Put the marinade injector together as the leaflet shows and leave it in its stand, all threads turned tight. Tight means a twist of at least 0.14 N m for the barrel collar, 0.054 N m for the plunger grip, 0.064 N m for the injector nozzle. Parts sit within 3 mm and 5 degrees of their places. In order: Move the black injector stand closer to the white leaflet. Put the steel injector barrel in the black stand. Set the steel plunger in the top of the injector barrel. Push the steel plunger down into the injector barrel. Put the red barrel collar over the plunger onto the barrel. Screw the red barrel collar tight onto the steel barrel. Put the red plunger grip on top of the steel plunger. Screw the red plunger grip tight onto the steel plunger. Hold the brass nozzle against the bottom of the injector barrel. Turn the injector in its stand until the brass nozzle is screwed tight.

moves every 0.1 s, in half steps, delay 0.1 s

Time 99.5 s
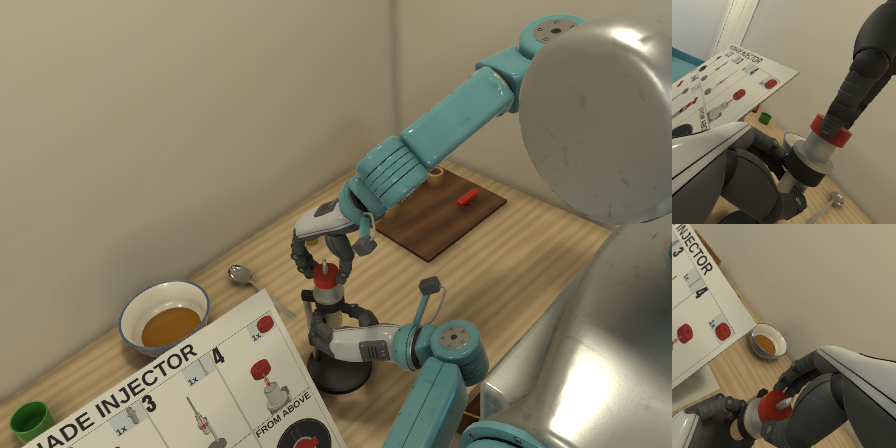C541 R480659405499600499412499547033t515522624i524570626m506570625e563597434 L480681403459533585590501543025t516474624i525435626m507435625e492669310

Rt501505499i500497499m500498499 Lt503478493i497513496m499509496
Rt499500500i500501500m500501500 Lt503471490i497517495m499513495
R500500500500492500500t500499500 Lt503470490
R500500500500468500500t500498500i500502500m500502500
R500500500499442497500t500498500i500502500m500502500 Lt504470489
R502500501499428497500t500496500i500504500m500504500e532492513
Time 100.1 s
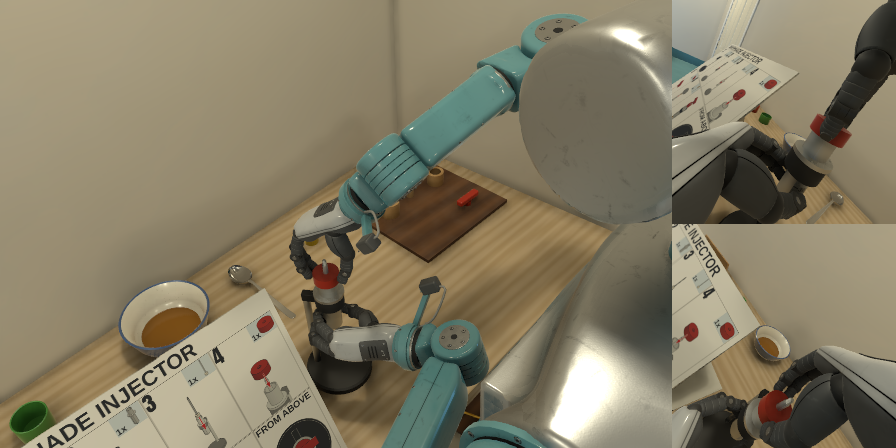C541 R480659405499600498406500533037t515520624i524572626m506572625e566597436 L480681403459533585590501543024t516474624i524435626m507435625e492669310

R500500500500428500500t500496500i500505500m500505500
R500498500501454503500t500498500
R499502502t500499500m500502500
hold
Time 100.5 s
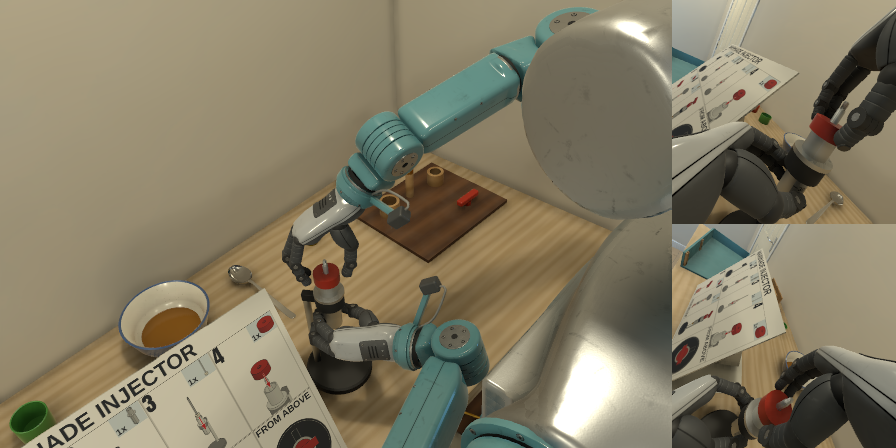C541 R480659405500600498400500493046t515517624i524577626m506577625e570597437 L481681403459533585590501543024t516473624i524435626m507435625e492668310

hold
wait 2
R501500498t500506500i500494500m500495500
hold
R499500497500502500500i500494500m500495500
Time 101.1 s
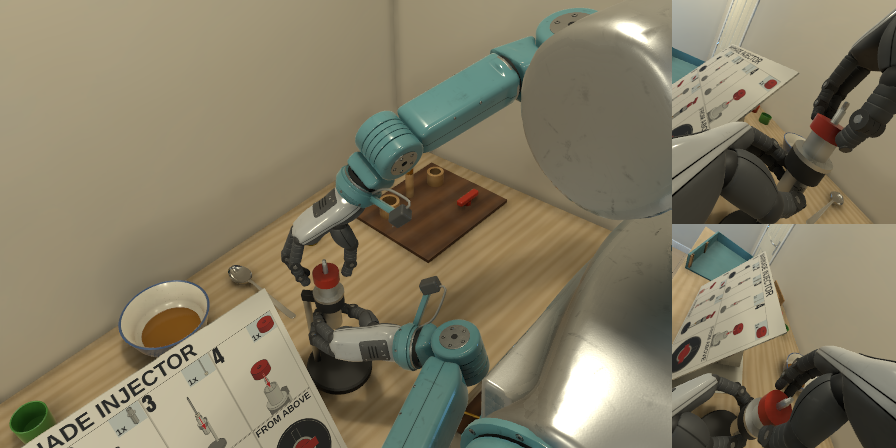C541 R480659405500600498400500493041t515519624i524575626m506575625e569597437 L480681403459533585590501543024t516473624i524435626m507435625e492668310

Rt500504500i500494500m500495500
R500500500500502500500t500499500i500494500m500495500
Rt501504499i499497499m500498499
R500502500500502500500t501515497i499494498m500495498
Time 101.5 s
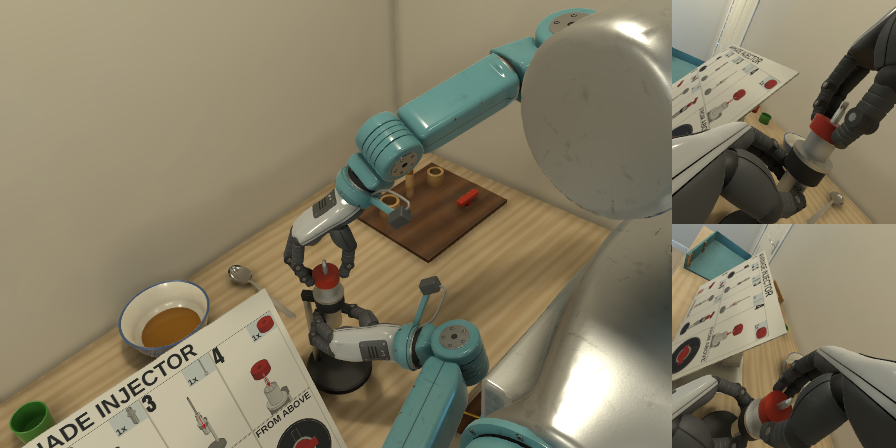C541 R480659404500600498400500495036t515519625i525569626m506571626e569597437 L480681403459533585590501543024t516473624i524435626m507435625e492668310

R501502498500508500500t502526493i498491497m500491496
R501502498500542500500t502527492i498488497m499489496e494518499
R500502500498578499500i498487497m499488496
R499502502500598500500t504525493m499487496
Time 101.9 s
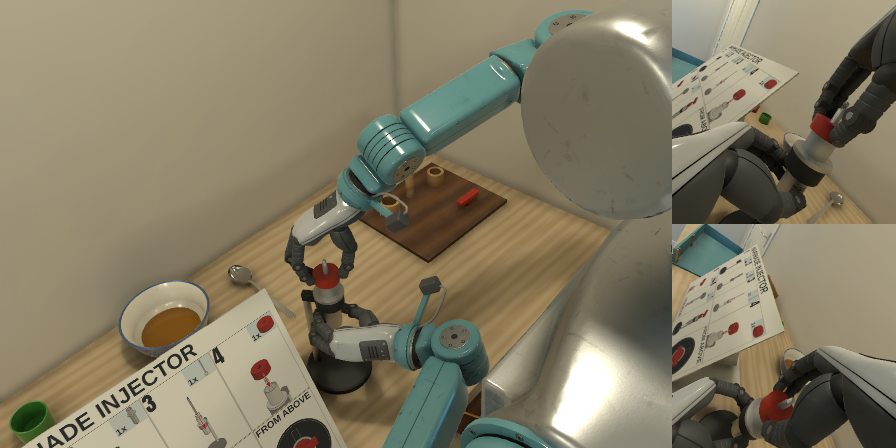C541 R480659404500600498400500507032t514523624i524570625m506571625e569598437 L481681403459533585590501543024t516473624i524435626m507435625e492668310

R500502500500602500500
R500502500500602500500e428506460
R502504501501602498500e423496453
R502504501501602498500
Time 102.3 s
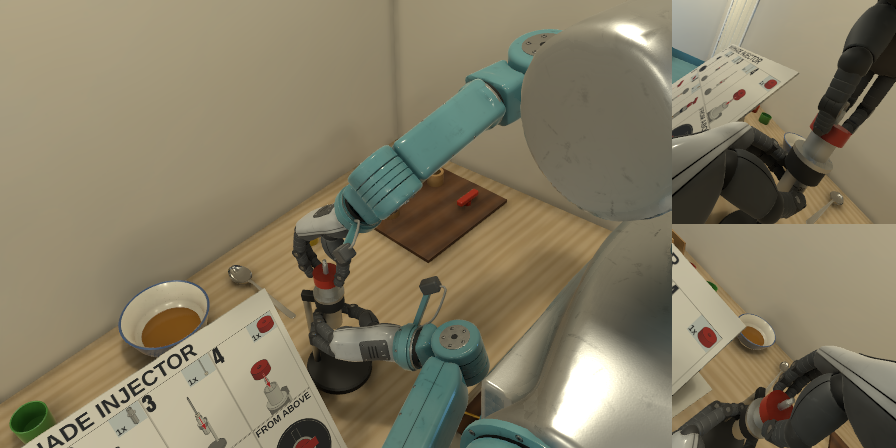C541 R480659404498600498436500577032t514523624i524569625m506571625e553601428 L481681403459533585590501543024t516473624i524435626m507435625e492669310

R502504501501596498500e431508443
R503504499501562498500
hold
Rt509525493 Lt506472490i497518493m498515493
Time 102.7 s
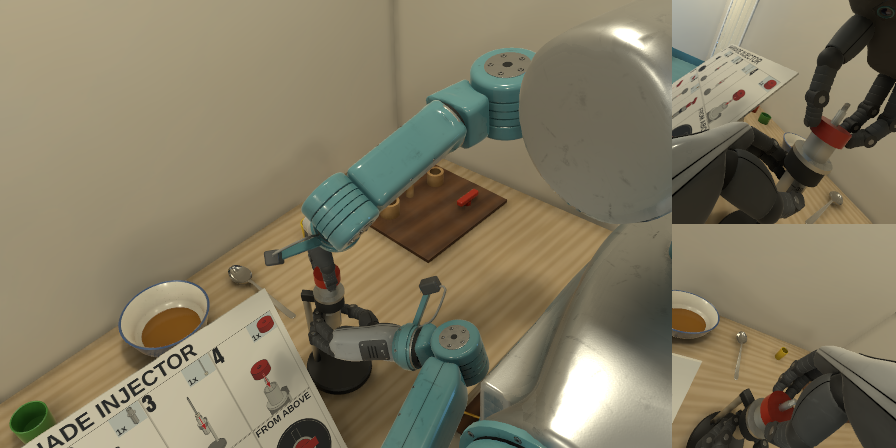C541 R480659404497600500483500599031t510523624i524568625m506571625e545601421 L481681403459533585590501543023t514473624i524435626m507434626e492668310

hold
R502504501498504499500
R503504502498518499500
R503504502499528497500t510525493e483498482
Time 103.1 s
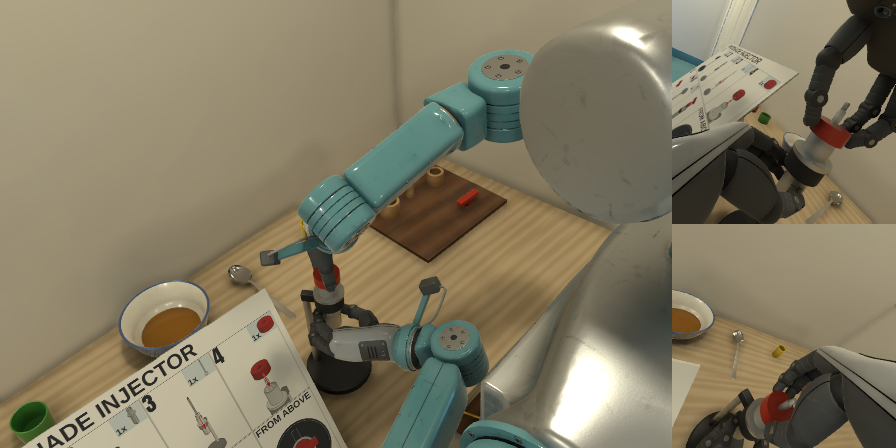C541 R480659404497600500487500599032t511523624i525569625m506571625e544602420 L481681403460533585590501543023t515473624i525435626m506434625e491669310

R503504499499522497500
hold
hold
Rt508519495i498490497m500490497
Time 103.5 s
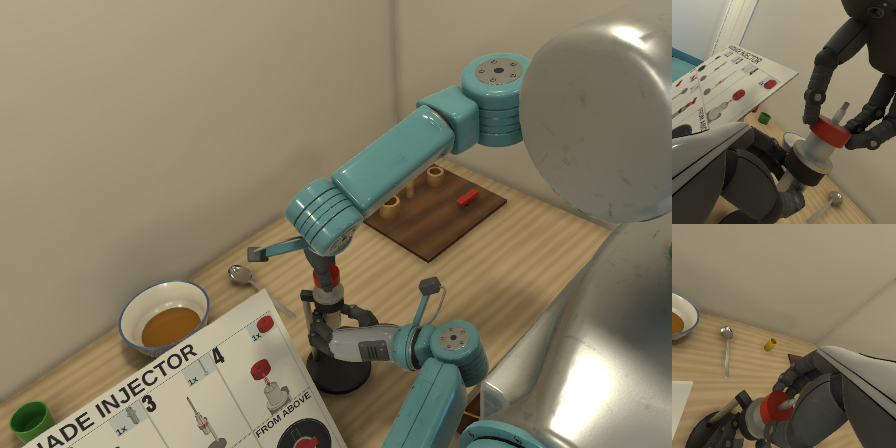C541 R480659404498600500499500600032t512523624i525569625m506571625e542601418 L480681403460533585590501543023t515472624i525434626m506434625e491668310

Rt502507499i499497499m500497499 Lt506474491m500514494
Rt500499500i500501500m500501500
Rt500499500i500501500
Rt501498500i500502500m500502500
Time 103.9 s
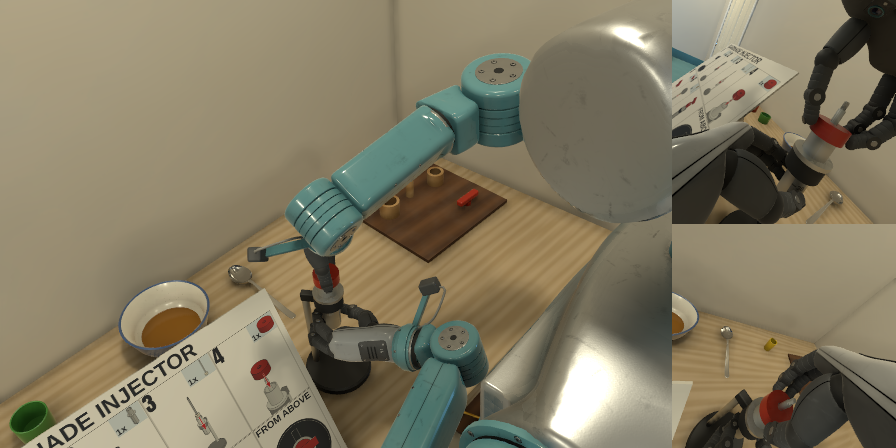C541 R480659404498600500499500600035t511522624i525570625m506572625e542601418 L480681403459533585590501543023t516473624i525435626m507435625e491668310

Rt501498500i499502500m500503500
R502502501500502500500t501495500i499506500m500506500 Lt503474491m499512496
Rt502493500i499509500m500506500
Rt502494500i499506500
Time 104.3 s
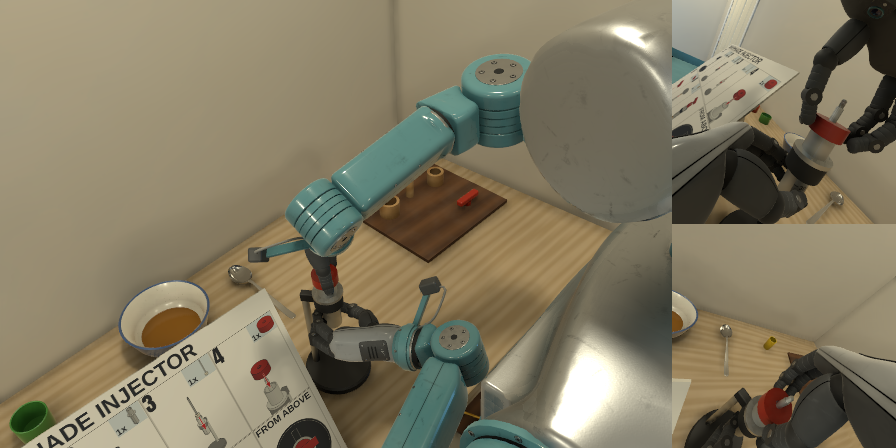C541 R480660404498600500500500600042t512518624i525575625m506576625e542602418 L480681403459533585590501543023t518474624i525435626m507436625e492668310

Rt502497500
Li497517495
Rt501500500
hold
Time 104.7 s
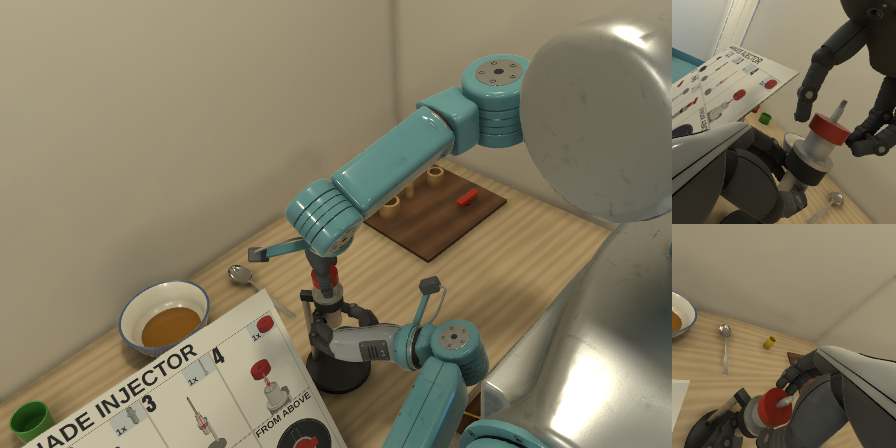C541 R480660404498600500500500600050t514514624i524579625m506579625e542602418 L480681403459533585590501543023t517474624i524435626m506436625e492668310

hold
R500470500e500468500 Lt501486497i498509498m500506498
R504442505500498500500e505450503 Lt501500500i500500499m500501500
R521442527500494500500 Lt500501500i500499500m500499500
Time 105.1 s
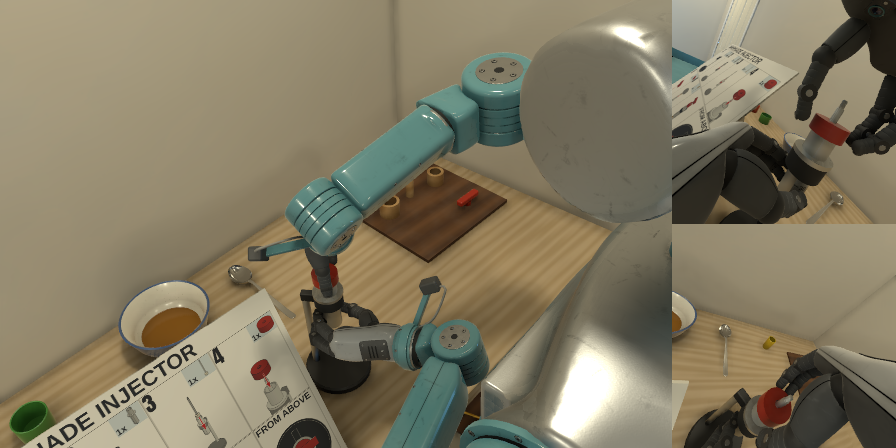C541 R480656405498600500500500600050t514514624i524579625m506579625e542596419 L480681403459533585590501543024t517474625i524435626m507436625e492668310

R539464555500490500500 Lt500501500i500498500m500498500
R555494579500486500500 Lt500501500i500498500m500497500
R561514587498484499500 Lt501502500i500497500m500497500
R565526589499482497500 Lt500507499i500491499m500492499
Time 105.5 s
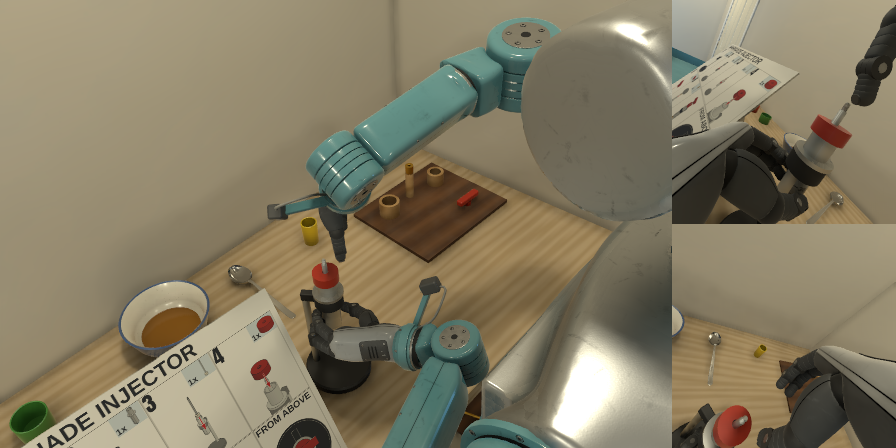C541 R489650417498600500492500600050t514514624i524579625m506579625e557594430 L481681403459533585590501543029t517476625i524432626m507433625e492668310

R563528588501482498500e596508550 Lt499507499i500491499m500491499
R563530588500482500500e597506541 Lt498505500m500493500
R563532588500484500500e599508533 Li500498500
R563532588500484500500e602510525
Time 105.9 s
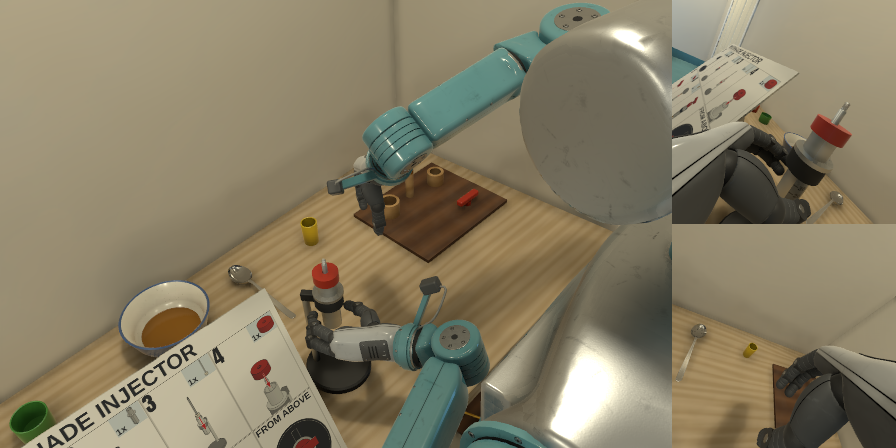C541 R502656436499600500479500598050t514514624i524579625m506579625e578596440 L480681403459533585590501543045t516483624i524423625m507424625e491669310

R562534586500482500500
R562536586500482500500
R561536587500484500500 Lt500499500
R561536587500484500500
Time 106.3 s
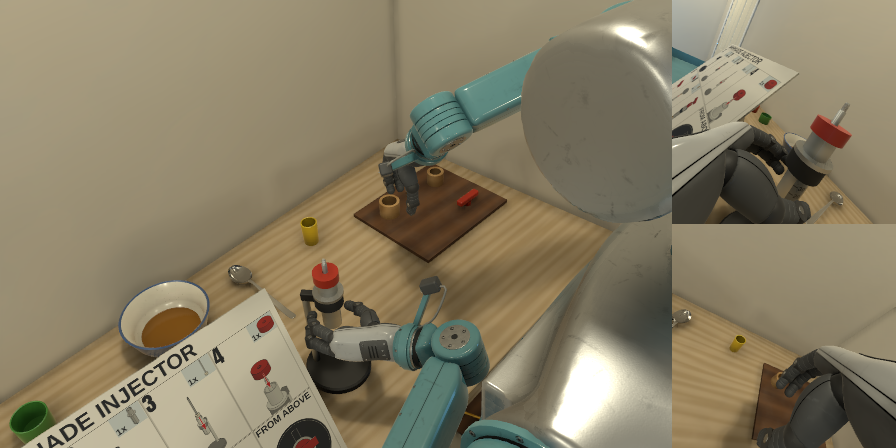C541 R516664454499600499466500594050t514514624i524579625m506579625e598600442 L481681403459533585590501543045t515483625i524423626m507423625e492668310

R562538586500484500500e569510495
R562540586503482499500
R559542586502482501500
R561544585500482500500
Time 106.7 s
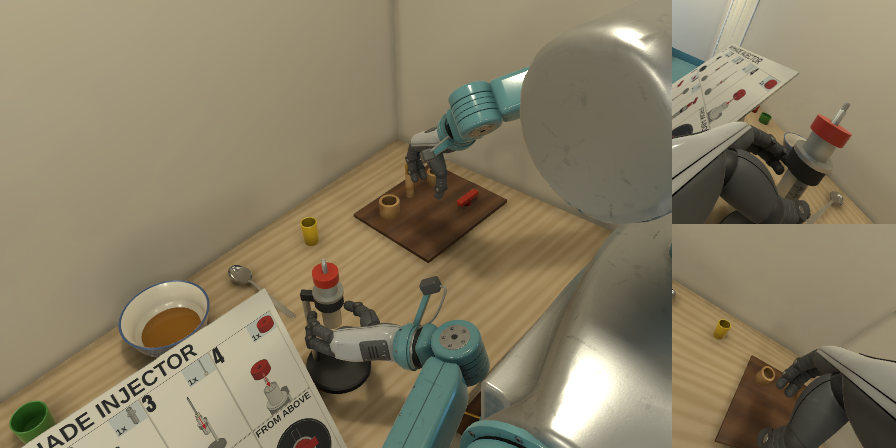C541 R529672472500600500455500589050t514514624i524579625m506579625e611603441 L481681403459533585590501543044t516483625i524424626m507423625e492669310

R561546585500484500500
R559548584502484501500
R557552580502482501500e503512499
R556558577501482498500
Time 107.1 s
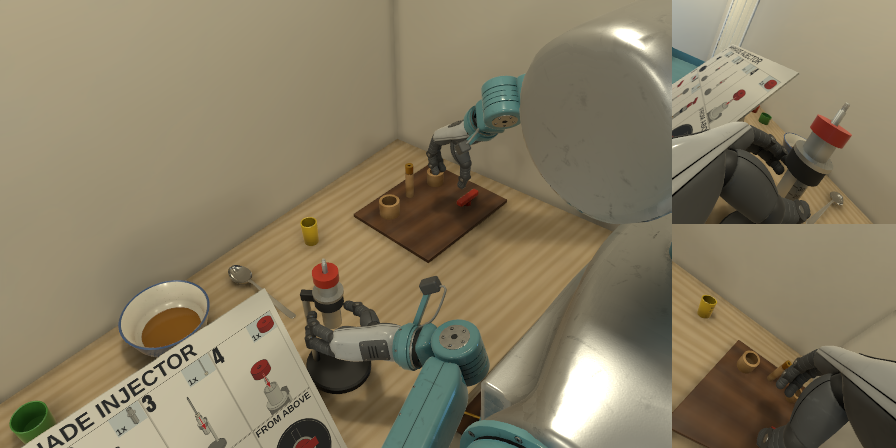C541 R540681488499600499445500584050t514514624i524579625m506579625e615605440 L481681403459533585590501543044t516483625i524424626m507423625e492669310

R549560573501484498500
R537558554502486501500
R525548536502488501500
R513530517
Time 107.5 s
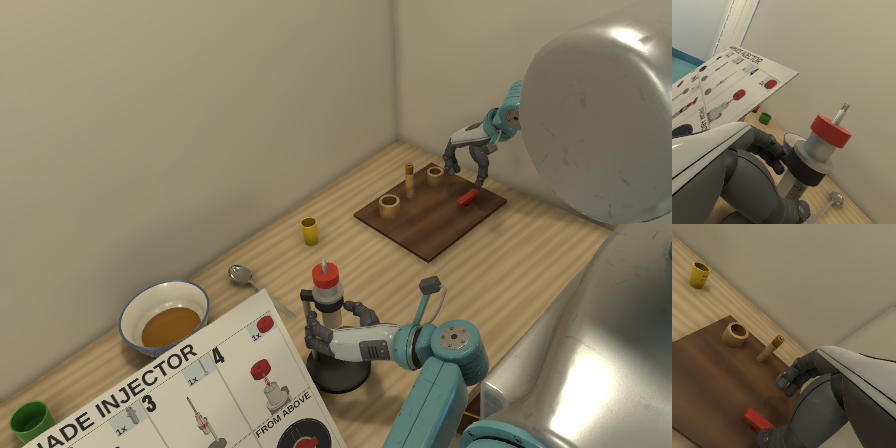C541 R550693502500600499436500577050t514514624i524579625m506579625e612610440 L480681403459533585590501543044t516483625i524424626m507423625e492669310

hold
hold
hold
R497518501t501505501i500495500m500495500 L499500502
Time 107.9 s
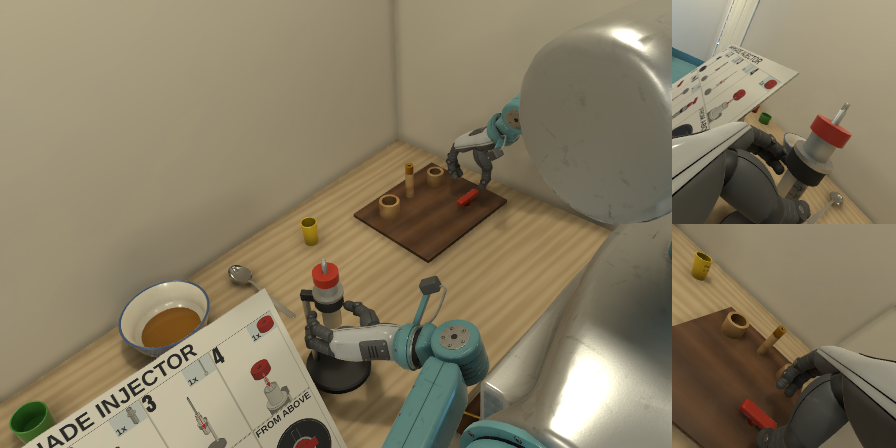C541 R552697504500600500434500575050t515514624i524579625m506579625e610614440 L480681403459533585590501543044t516483625i524424626m507423625e492669310

R496536502503498499500 L501500503501500498500
R496542502t500505500i500495500m500495500
R497536501t500505500i500495500m500496500
R500532500t500503500i500498500m500499500 L500500500
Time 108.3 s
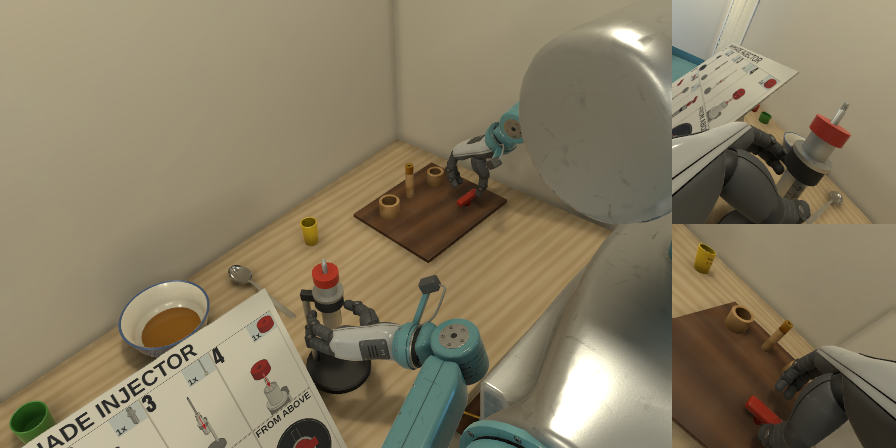C541 R551704505500600501433500574040t515519624i524574625m506574625e606619440 L481681403459533585590500543044t516483625i524424626m507423625e492669310

R500528500t501510498i500495499m500495499
R500516500t500501500i500499500m500499500
R500506500t500506499i500496499m500496499
Rt499497501i500501501m500501501
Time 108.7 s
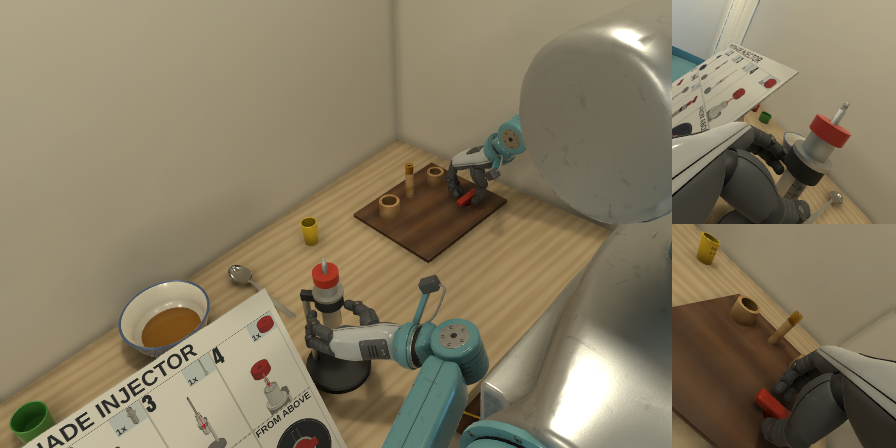C541 R551708505500600501433499574031t516525624i524570625m506571625e605622439 L480681403459533585590500543044t516483625i524424626m507423625e492669310

Ri500501500
Rt500500501i500499501m500498501 Lt500497500i500504500m500503500
Rt500505500i500495500m500495500 Lt500495500i500506500m500505500
Rm500494500 Lt500495500m500505500
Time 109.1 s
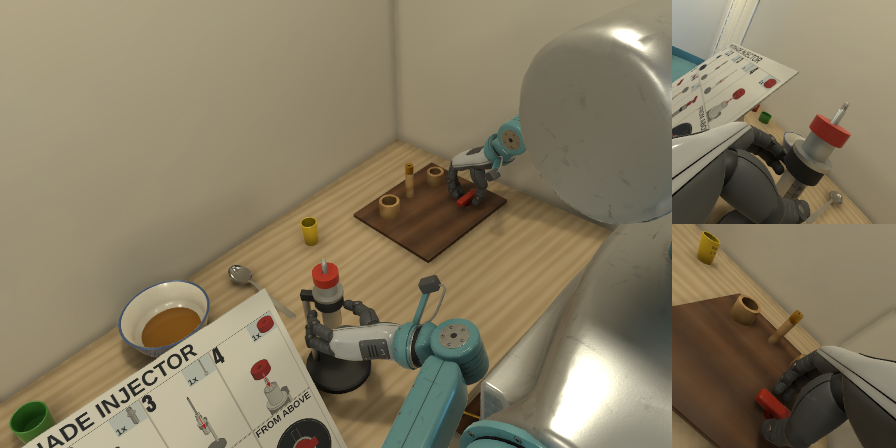C541 R551708505500600501433499574031t515524625i524570626m506570626e605622439 L481681403459533585590500543041t516481625i524425626m507425625e492669310

R502498501t500506500i500494500m500494500 Lt499495500i500506500m500505500
Rt500505500i500494500m500494500 Lt499496500i500506500m500505500
R500500500t500504500i500494500m500494500 Lt500495500i500506500m500505500
Rt500505500i500494500m500494500 Lt500495500i500506500m500505500
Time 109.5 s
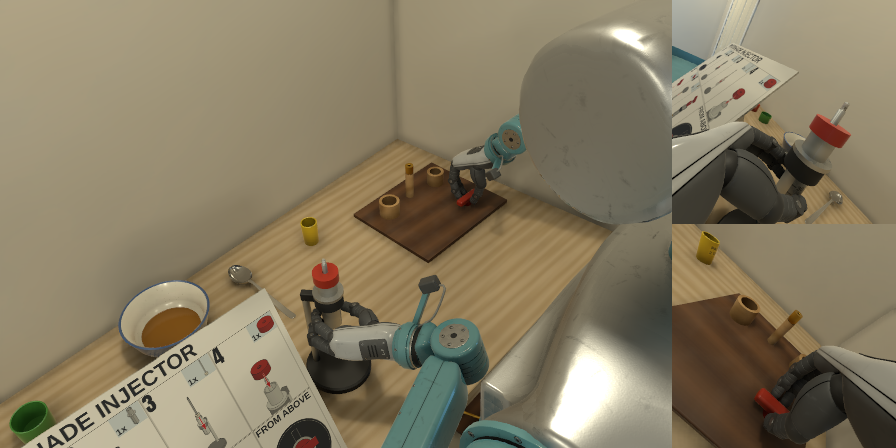C541 R551708505500600501433499574015t515531625i524562626m506561626e605622439 L480681403459533585590500543028t515475625i524433626m507432625e492669310

Rt500502500i500494500m500494500 Lt500499500i499501500m500505500
Rt500503499i500498499m500498499 Lt500495499i499504499m500502499
Rt501509497i499497498m500497497 Lt501489497i499506498m499504498
Rt501515495i499495497m500495496 Lt501484495i499509497m499506497
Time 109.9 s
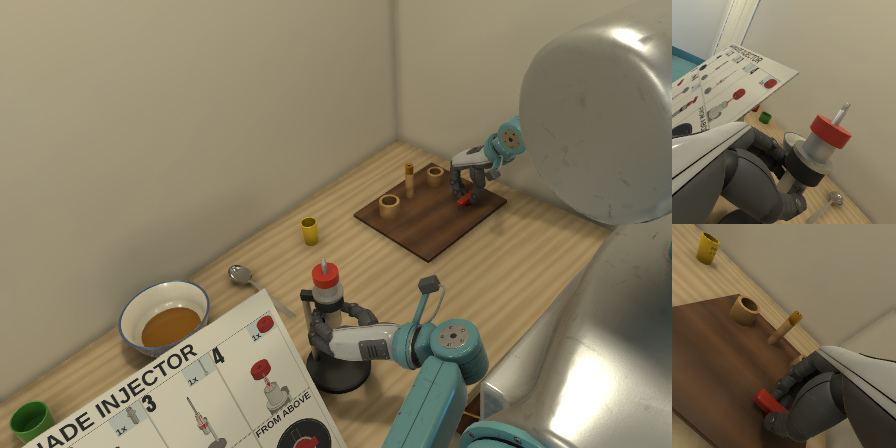C541 R551708505500600501433499574013t515532625i524559626m506559626e605622439 L480681403459533585590500543026t515474625i524434626m507433625e492669310

Rt501516495i499494498m500494497 Lt501485496
Ri499493498 Lt501485496i499510497m500507497
Rt501514496m499493498 Lm500507498
Rm499493497
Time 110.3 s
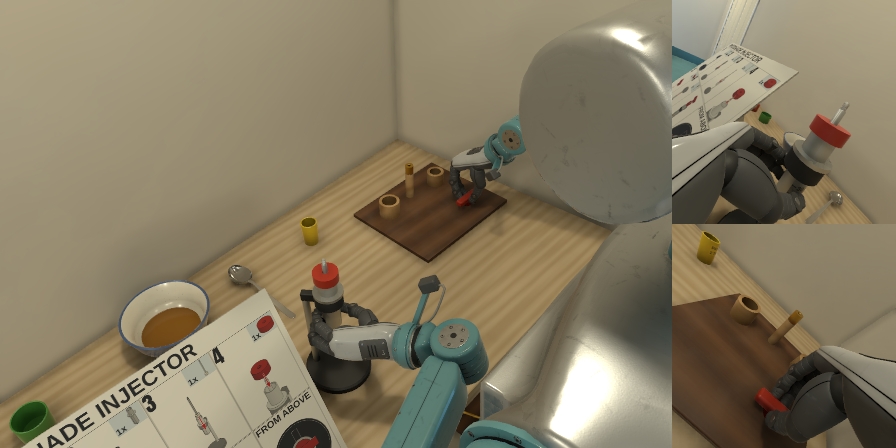C541 R551708505500600501433499574011t515533624i524559625m507560625e605622439 L480681403459533585590500543025t515473624i525434626m506434625e492669310

hold
hold
R500470500500496500500
R498436496500492500500
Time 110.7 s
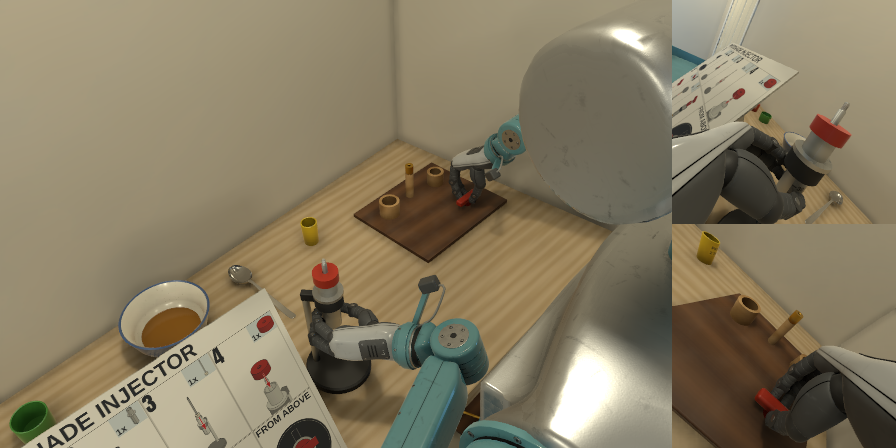C541 R551708505500600501433500574011t515533624i524559625m506559625e605622439 L480681403459533585590500543025t515473624i525434626m506434625e492669310

R495410490500484500500e539444505
R490398482498476499500e538444503
R480396471497472501500
R472400462499472502500
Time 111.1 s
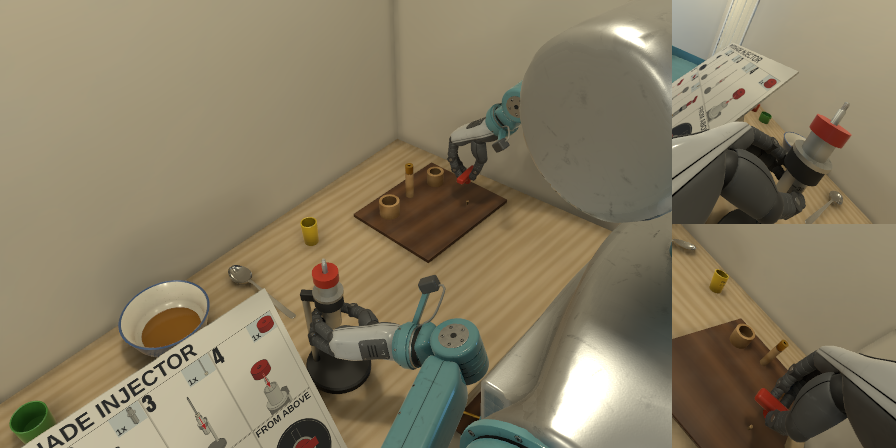C541 R549686501500600500422500563011t515533624i524559625m506559625e614609440 L480681403459533585590500543025t515473624i525434626m506434625e492668310

R466406453500472500500
R459412444498472499500
R454422434498470499500
R450430429500470500500
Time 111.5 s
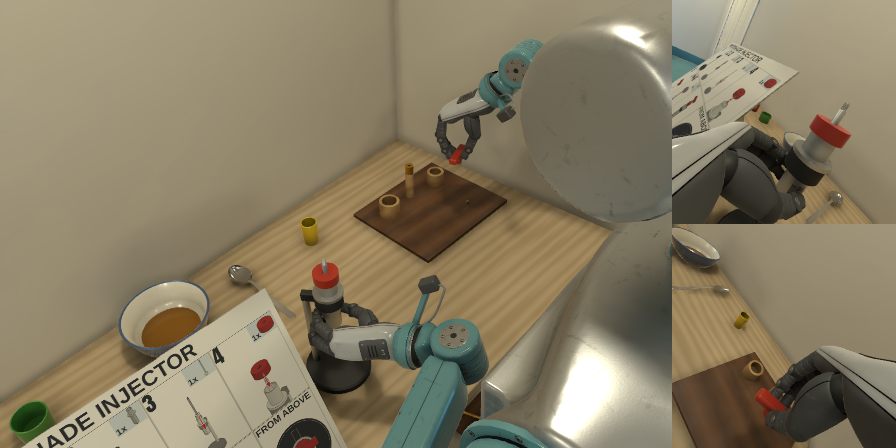C541 R540667490500600501411500545011t515533624i524559625m506559625e619603439 L480681403459533585590500543025t515473624i525434626m506434625e492668310

R448438425500472500500e496476502
R442444422497472501500e489474503
R440452418497472501500
R438456417497472501500
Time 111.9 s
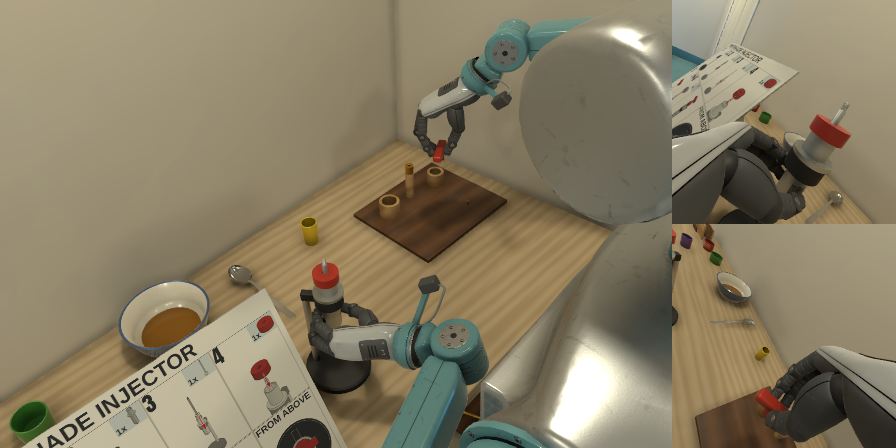C541 R528655473500600501403500525011t515533624i524559625m506559625e617598439 L480681403459533585590500543025t515473624i525434626m506434625e492668310

R439462415498472499500
R438466414500472500500
R437472412500472500500e458480507
R437474412499472502500
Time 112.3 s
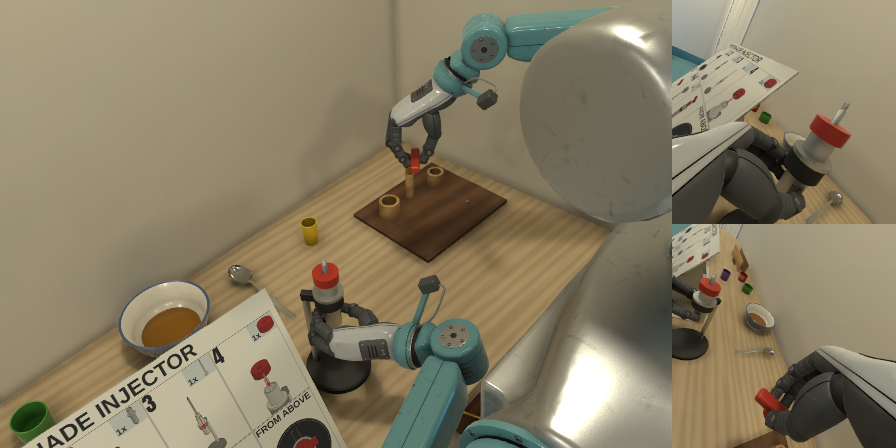C541 R515648455500600501400500505011t515533624i524559625m506559625e610595441 L480681403459533585590500543025t515473624i525434626m506434625e492668310

R437478412497472501500
R437484412498472499500
R435486411500472500500
R435490408499472502500e428486498
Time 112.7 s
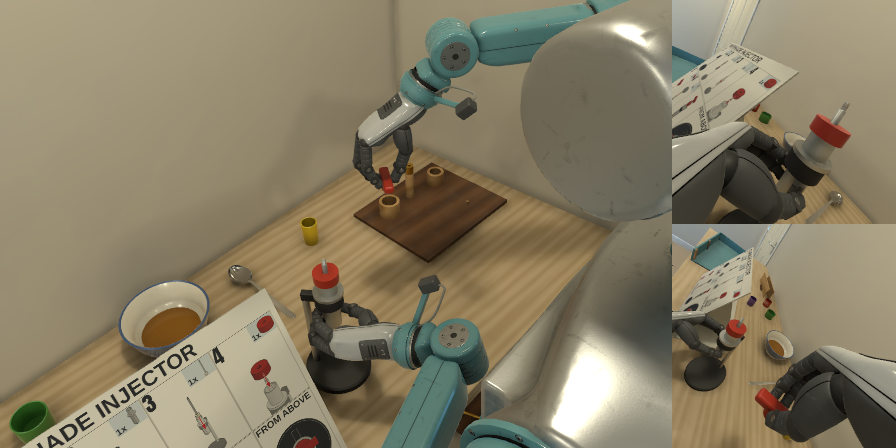C541 R502644436500600500401500484011t515533624i524559625m506559625e597593442 L480681403459533585590500543025t515473624i525434626m506434625e492668310

R435494408499472502500
R435498411500472500500
R435502411500472500500
R438506414500472500500
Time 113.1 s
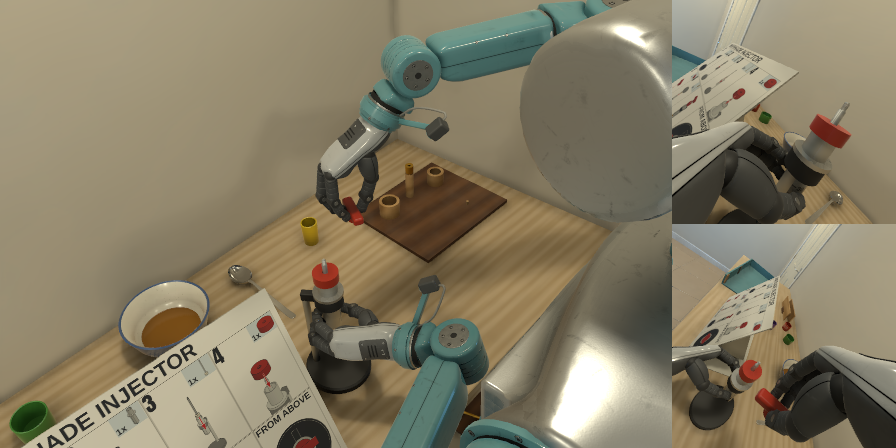C541 R488643417500600500407500465011t515533624i524559625m506559625e580592440 L480681403459533585590500543025t515473624i525434626m506434625e492668310

R448508428499476502500t502514495i498492497e430504480
R463508446499484502500
R480504471500492500500
hold
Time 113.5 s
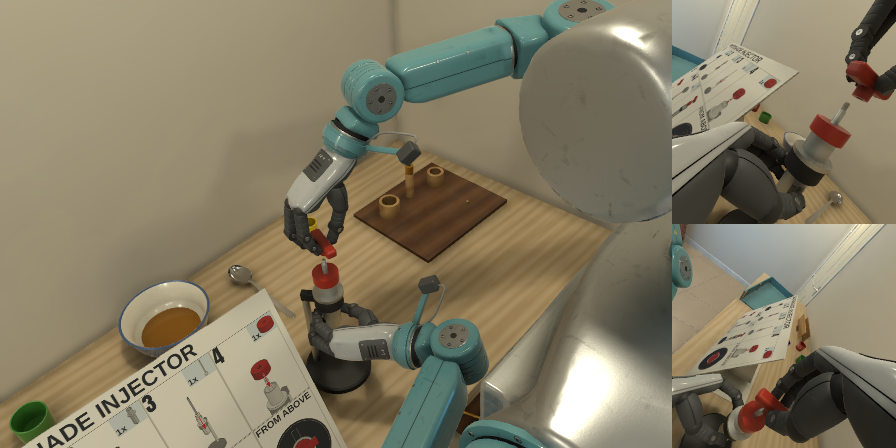C541 R480645405501600500412501453011t515533624i523559625m506559625e569593436 L480681403459533585590500543025t515473624i525434626m506434625e492668310

R500500500
R502500501499500502500
hold
hold
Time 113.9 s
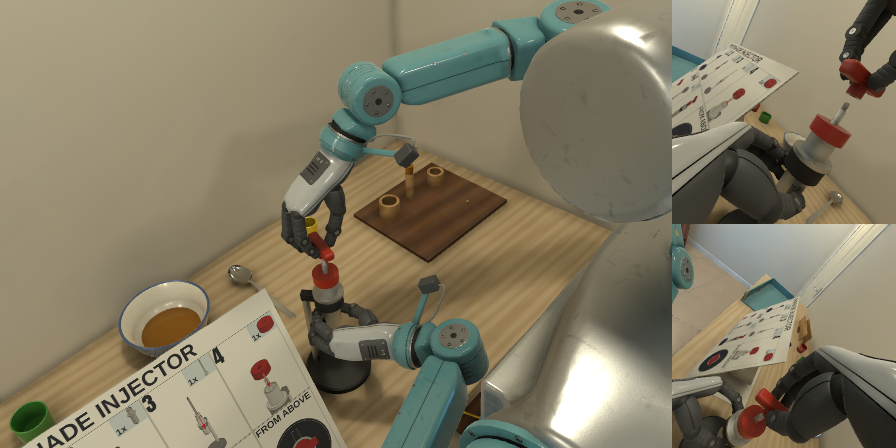C541 R480645405500600500412500453011t515533624i523559625m506559625e569593436 L480681403459533585590500543025t515473624i525434626m506434625e492668310

R502506501499500502500
R502512501498500503500
R502514501
R500512500
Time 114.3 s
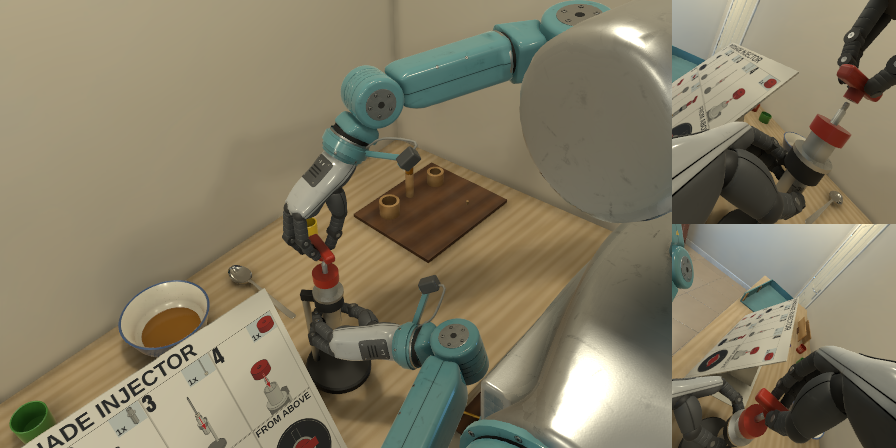C541 R480647405498600499412498453011t515533624i523559625m506559625e570594437 L480681403459533585590500543025t515473624i525434626m506434625e492668310

R500512500
R500510500
R500506500
hold
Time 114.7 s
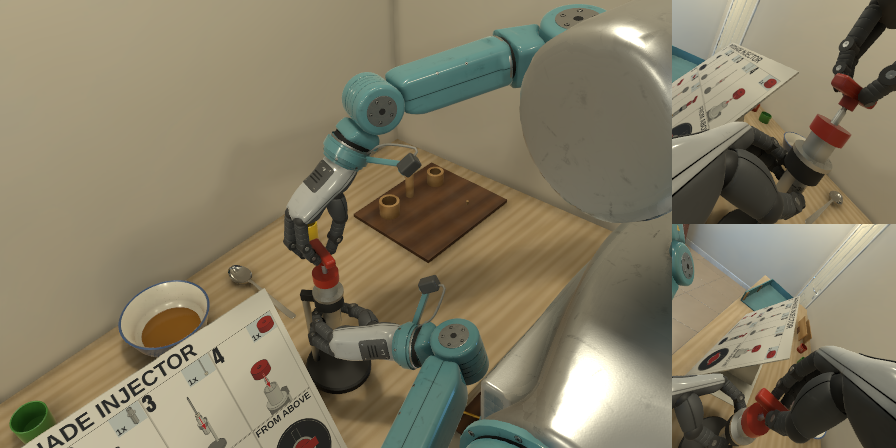C541 R480648405498600499412498453011t515533624i523559625m506559625e570595437 L480681403459533585590500543025t515473624i525434626m506434625e492668310

hold
R502504501500530500500
R502504501500562500500
R503504499500578500500
R501504498498582499500e490482494 Le500502500
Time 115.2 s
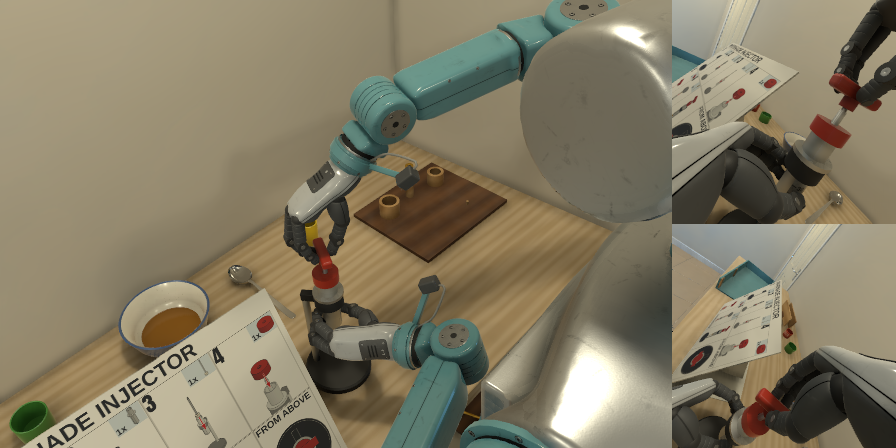C541 R480648405498600499402498479011t515533624i523559625m506559625e571591437 L480681403459533585590500543025t515473624i525434626m506434625e492668310

R500504500500584500500
R499504502500590500500
R499504502500596500500
R500502500502598501500e433492463
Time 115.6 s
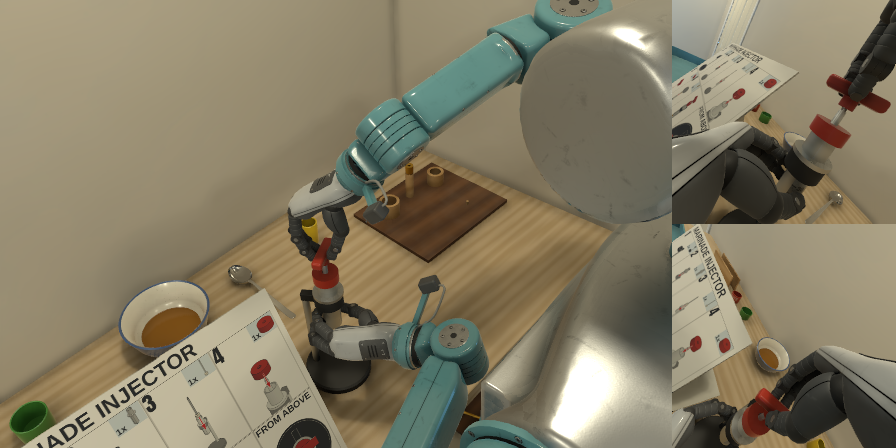C541 R480648405498600500412499548011t515533624i523559625m506559625e563588433 L480681403459533585590500543025t515473624i525434626m506434625e492669310

R500502500502586501500
R500502500502552501500 Lt502485496i498510497m500507497
hold
hold
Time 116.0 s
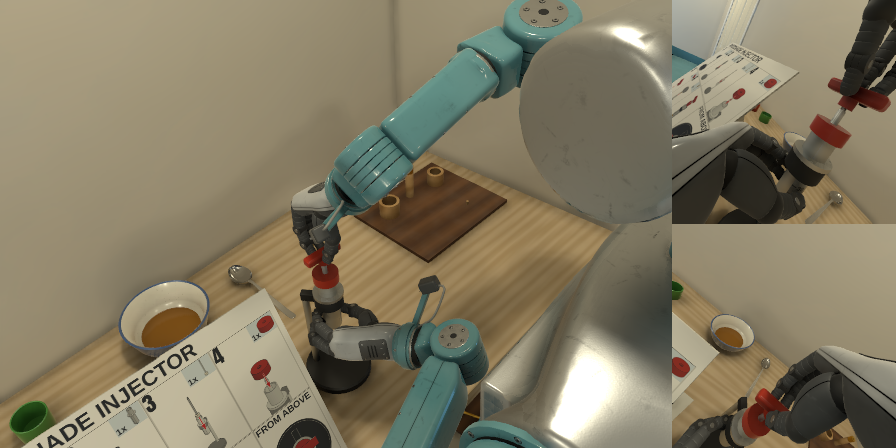C541 R480648405498600501438498578011t515533624i523559625m506559625e555587428 L480681403459533585590500543025t515473624i524434625m507434625e492668310

Rt502513496i499494498m500495498
Rt501506498i500497499m500498499
Rt500499500i500501500m500501500
Rt500499500
Rt500498500i500502500m500502500
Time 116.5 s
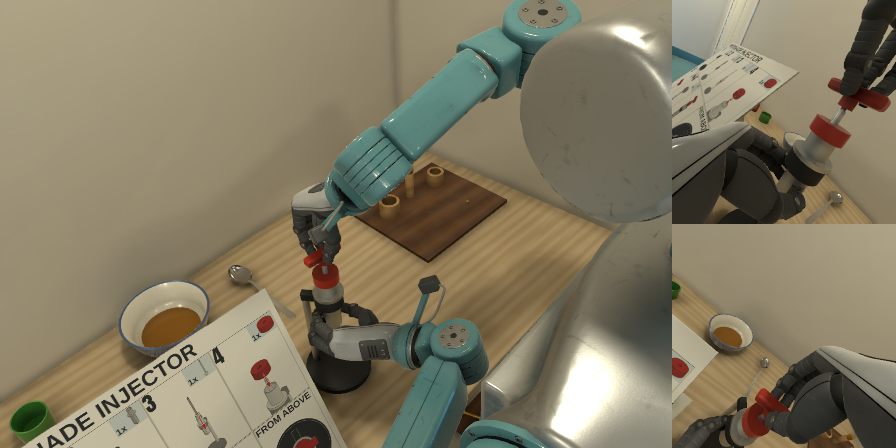C541 R480648405498600501438498578014t515531624i524560625m506560625e555587428 L480681403459533585590500543025t515474624i524434625m507434625e492668310

Rt500498500i500502500m500502500
Rt500496500i500504500m500504500
Rt500491500i500510500m500510500
Rt500486500i500515500m500515500
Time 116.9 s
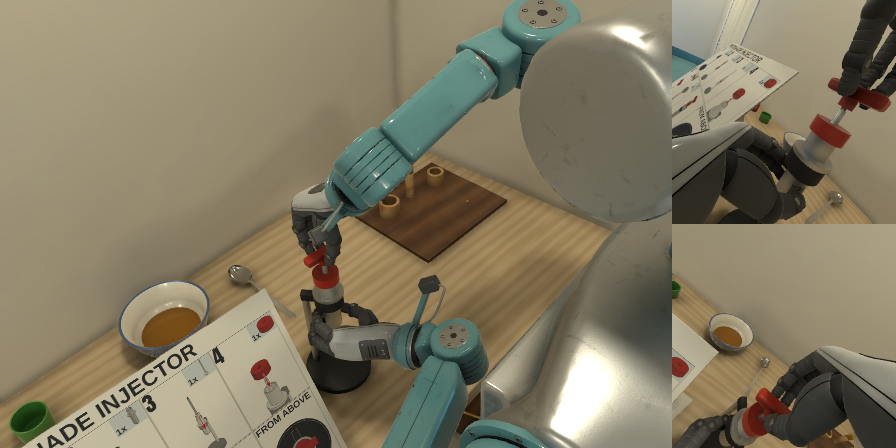C541 R480649405498600501438498578023t515527624i524565625m506565625e555588428 L480681403459533585590500543025t515474624i524434625m507434625e492668310

Rt500487500i500514500m500514500
Ri500509500m500509500
hold
hold
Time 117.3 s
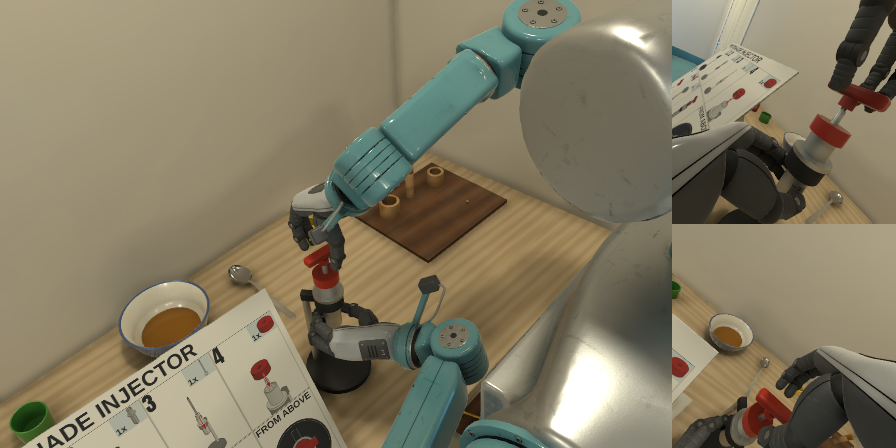C541 R480649405498600501438498578049t515515624i524579625m506579625e555588428 L480681403459533585590500543025t515474624i524434625m507434625e492668310

hold
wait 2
R493500503499488497500
R485502502498474496500
R470502495499470497500e497500501
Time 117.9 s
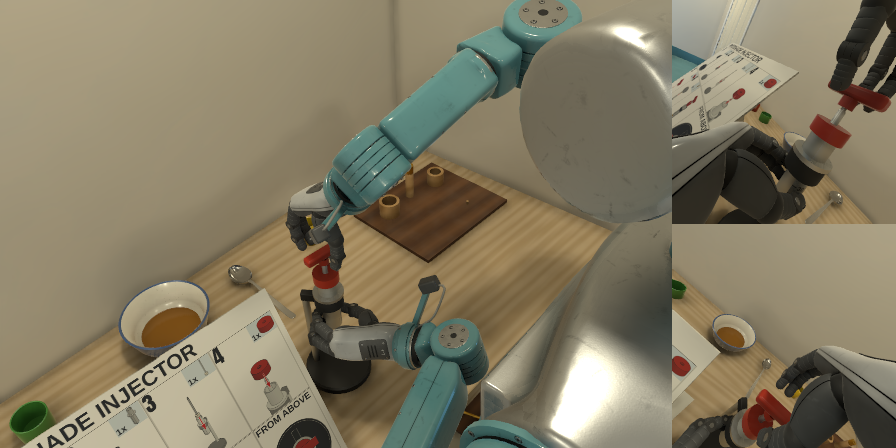C541 R478649405499600501431499573050t515514624i524579625m506579625e555588428 L480681403459533585590500543025t515474624i524434625m507434625e492668310

R457500490500470500500e487498490
R450498497500468500500
R455500512500468500500
R467502527499468502500
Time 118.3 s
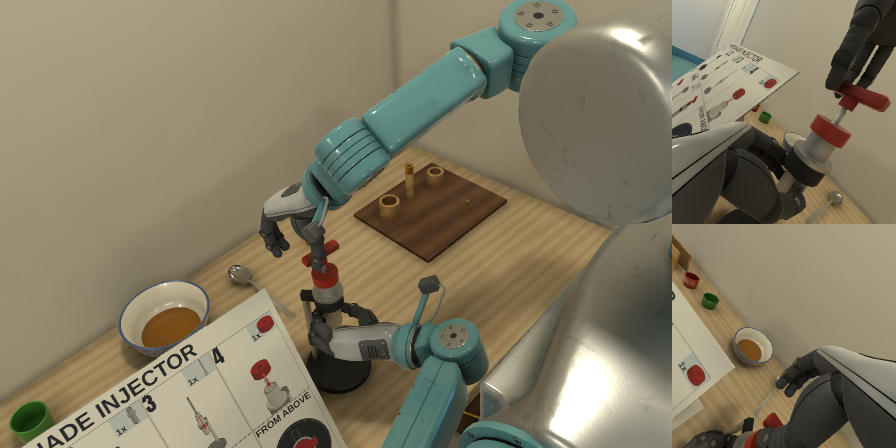C541 R469649405500600501416500555051t515513624i524579625m506579625e553589427 L480681403459532585590500543025t515474624i524434625m507434625e492669310

R481500535499470502500
R500500538500470500500t500502500
R519500533500470500500
R535500519500468500500
